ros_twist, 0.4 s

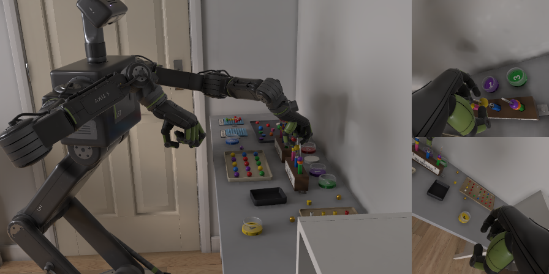R 390 -286 238, 0 1 -100, 99 16 0, 13, tips 17 27 106, 18 67 107, 7 44 74, -10 40 66, -21 39 60. L 654 91 120, -2 0 -100, -76 -65 2, 10, tips 17 -29 106, 18 -64 108, 6 -43 71, -10 -40 63, -22 -40 57. Base. Camera 729 -1329 660, -24 91 -34, 97 25 -4

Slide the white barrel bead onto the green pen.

right_twist: {linear: {x: 0.000, y: 0.000, z: 0.000}, angular: {x: 0.00, y: 0.00, z: 0.00}}
right_gripper: {position: 0.013}
right_thumb: {thumb_x: 0.000, thumb_y: 0.000, thumb_z: 0.000}
right_index: {index_x: 0.000, index_y: 0.000, index_z: 0.000}
right_middle: {middle_x: 0.000, middle_y: 0.000, middle_z: 0.000}
right_ring: {ring_x: 0.000, ring_y: 0.000, ring_z: 0.000}
right_little: {little_x: 0.000, little_y: 0.000, little_z: 0.000}
left_twist: {linear: {x: 0.002, y: 0.000, z: 0.031}, angular: {x: 0.00, y: 0.00, z: 0.00}}
left_gripper: {position: 0.012}
left_thumb: {thumb_x: 0.000, thumb_y: 0.000, thumb_z: 0.000}
left_index: {index_x: 0.000, index_y: -0.003, index_z: 0.000}
left_middle: {middle_x: 0.000, middle_y: 0.000, middle_z: 0.005}
left_ring: {ring_x: 0.000, ring_y: 0.000, ring_z: 0.004}
left_little: {little_x: 0.000, little_y: 0.000, little_z: 0.003}
cmd_vel: {linear: {x: 0.000, y: 0.000}, angular: {z: 0.000}}
